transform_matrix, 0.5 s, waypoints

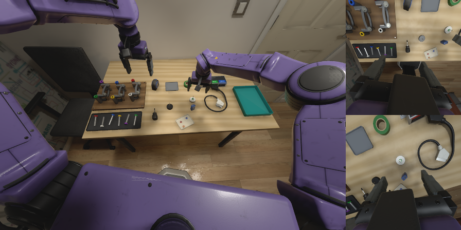R 617 -62 152, 17 0 -98, 1 -100 0, 94. L 533 223 312, 0 0 -100, 0 -100 0, 94. Camera 118 10 655, 51 8 -85, 15 -99 0
right matrix: 0.985 0.006 0.175 0.617 0.006 -1.000 0.000 -0.062 0.175 0.001 -0.985 0.152; gripper: 0.094
left matrix: 1.000 0.000 0.000 0.533 0.000 -1.000 0.000 0.223 0.000 0.000 -1.000 0.312; gripper: 0.094

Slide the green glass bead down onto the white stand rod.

done
